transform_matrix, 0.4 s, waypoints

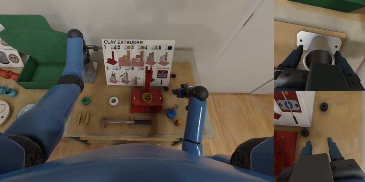R 500 -256 67, 53 14 -84, 25 -97 0, 48. L 681 343 101, 0 5 -100, 100 -1 0, 94. Base. Camera 95 1 802, 48 0 -88, 1 -100 0
right matrix: 0.811 0.251 0.529 0.500 0.210 -0.968 0.136 -0.256 0.546 0.001 -0.837 0.067; gripper: 0.048
left matrix: 0.014 1.000 0.002 0.681 0.998 -0.014 0.055 0.343 0.055 0.001 -0.998 0.101; gripper: 0.094
base: 0.000 0.000 0.000

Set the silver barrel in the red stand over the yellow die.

right matrix: 0.810 0.249 0.531 0.500 0.207 -0.968 0.140 -0.256 0.549 -0.003 -0.836 0.067
left matrix: 0.014 1.000 0.004 0.681 0.998 -0.014 0.055 0.343 0.055 0.003 -0.998 0.099; gripper: 0.054
base: -0.001 0.001 -0.001
